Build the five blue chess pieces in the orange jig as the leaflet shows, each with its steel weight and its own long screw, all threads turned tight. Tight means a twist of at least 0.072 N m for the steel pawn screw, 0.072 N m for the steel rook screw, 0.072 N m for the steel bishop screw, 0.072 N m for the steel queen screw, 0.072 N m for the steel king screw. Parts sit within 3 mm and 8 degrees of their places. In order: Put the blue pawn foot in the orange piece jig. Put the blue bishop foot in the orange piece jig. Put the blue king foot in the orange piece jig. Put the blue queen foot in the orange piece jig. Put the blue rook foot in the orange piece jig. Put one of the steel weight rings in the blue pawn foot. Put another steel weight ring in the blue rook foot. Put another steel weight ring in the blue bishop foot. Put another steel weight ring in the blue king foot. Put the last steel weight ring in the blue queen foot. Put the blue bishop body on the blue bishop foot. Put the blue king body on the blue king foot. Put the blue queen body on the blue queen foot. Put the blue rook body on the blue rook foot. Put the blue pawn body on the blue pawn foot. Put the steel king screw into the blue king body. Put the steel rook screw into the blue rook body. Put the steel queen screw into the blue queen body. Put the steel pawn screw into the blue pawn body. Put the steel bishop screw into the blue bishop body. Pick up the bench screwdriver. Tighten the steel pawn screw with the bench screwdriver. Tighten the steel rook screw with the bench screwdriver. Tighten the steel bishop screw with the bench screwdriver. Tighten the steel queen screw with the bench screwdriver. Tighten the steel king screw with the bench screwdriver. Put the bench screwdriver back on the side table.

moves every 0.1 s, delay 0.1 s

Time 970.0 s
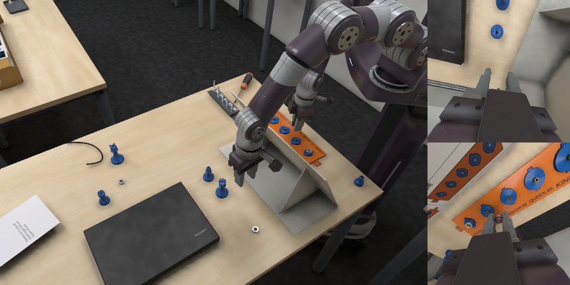C548 R577720464499600501488499599019e598600484 L523701386501600501580499560036e562592406

R502506488 L512541463499501501500
R501505496 L511539466
L509534471
L506526482
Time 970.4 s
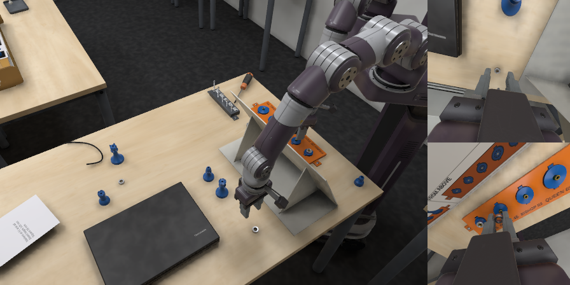C548 R578722459500600501487499599019e599602482 L527718371500600501581499559036e564608397

L503518492
L502509498
L501502500
R501499501
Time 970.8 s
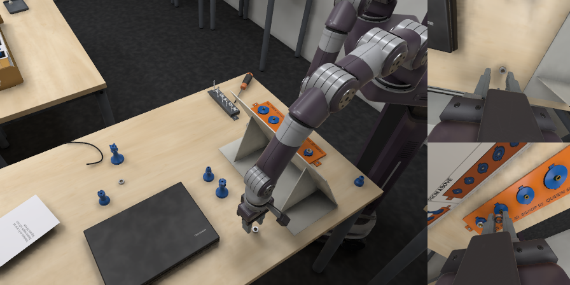C548 R578722459500600501487499599019e599602482 L528725368500600500581500559036e564614396

hold
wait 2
R501499501 L501498502
R501499502 L501498503
hold
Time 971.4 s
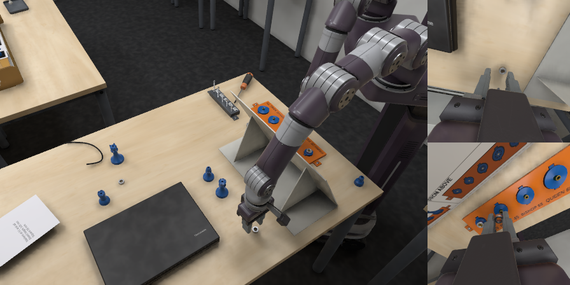C548 R578722459499600501487499599019e599602482 L528725368500600500581500559036e564613396

hold
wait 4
R501505503 L505505501
R500511504 L509511502
R500513504 L510516502
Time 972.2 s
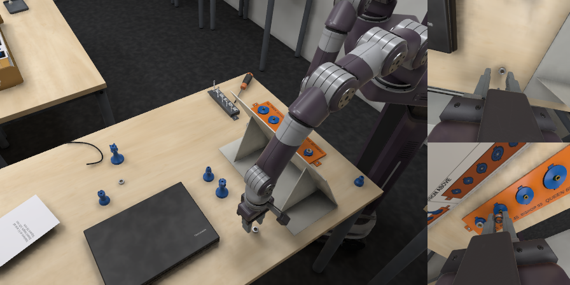C548 R578724460500600501487499599019e598604482 L529726368500600500581500559036e564615396

R500511502 L507517502
R500509501 L504516501
R501507501 L501512501
R501503501 L501506501
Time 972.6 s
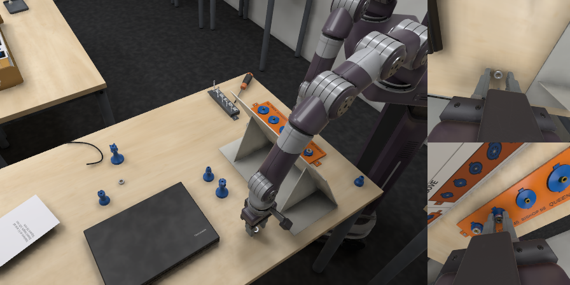C548 R577729460500600501487499599019e598608482 L531733368500600500581500559036e565621395

L501501501
hold
hold
R501500500500499500510 L501499501
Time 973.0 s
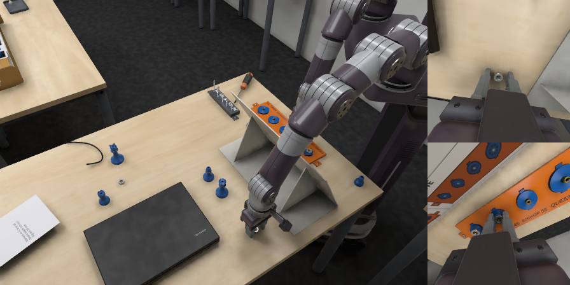C548 R577729460499600500487499599019e598608482 L531734368500600500581500559036e565621395

R501500501500499500509
R501499501 L501498501
hold
hold
L501498500500500500464
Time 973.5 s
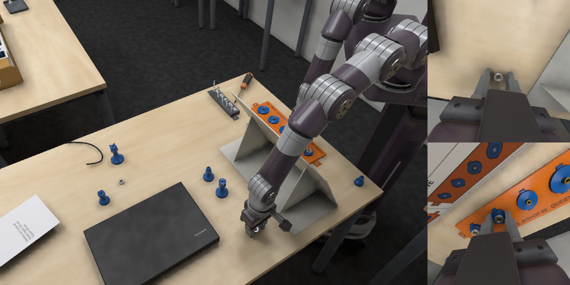C548 R577729460500600501486499599028e598608482 L531734369500600500581500559036e565621395

hold
L501499501
L501499501
hold
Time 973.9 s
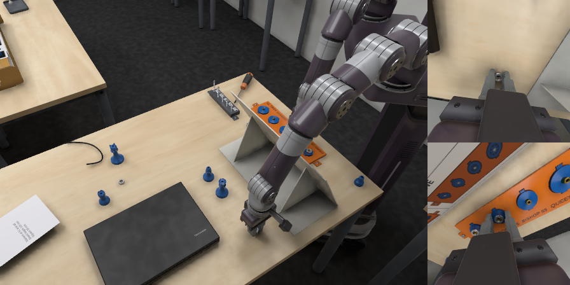C548 R577729460500600501486499599028e598608482 L531734368500600500581500559019e565621395

hold
R500492501 L502491500
R499484504 L504482497
R496479513 L512478489
R492479524 L521479480
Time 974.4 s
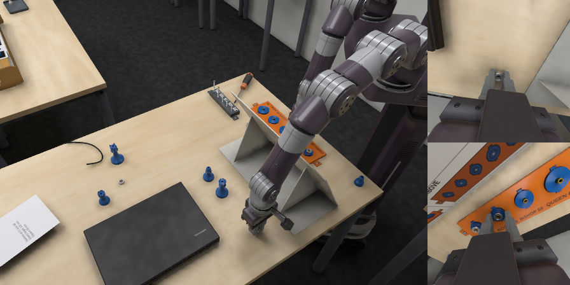C548 R576724463499600500486500599028e597603484 L533729366500600500581500559019e566615394

R488483536 L530482471
R484487544 L536485466
R482490549 L542487468
R481490549 L545488475
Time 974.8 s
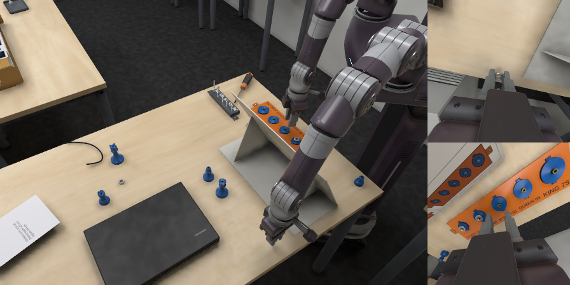C548 R570718479499600500486500599028e591596495 L547723353500600500581500559019e575608385

R482490549 L550487486
R482490549 L553487495
R481490550 L551488501
R481490550e491495520 L546490503501500499500e526484495
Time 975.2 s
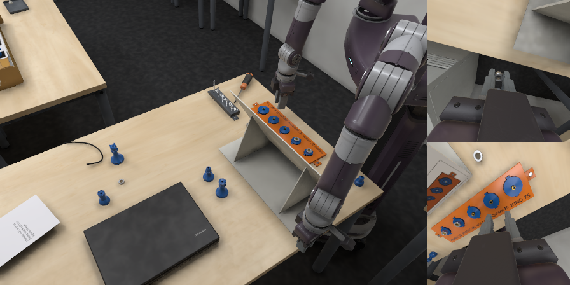C548 R562714500500600500486500599028e585591509 L568718349499600500581501559019e586599379

R483491546e489493532 L533493504
R485492540e492495529 L521495503
R488494529500501500500e495496521 L510497502
R493497518e497500511 L504499501
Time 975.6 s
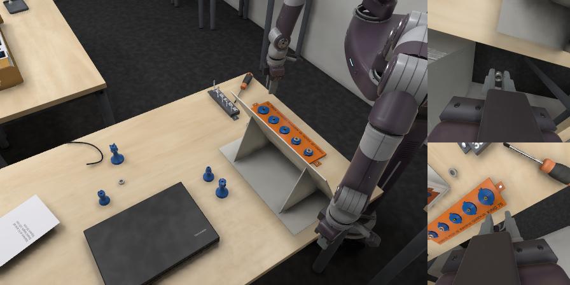C548 R556711516500600500487500599028e581589521 L578716350500600501581500559019e592595378

R497498509501500500500e499499505
Re500499501
R501499502
hold
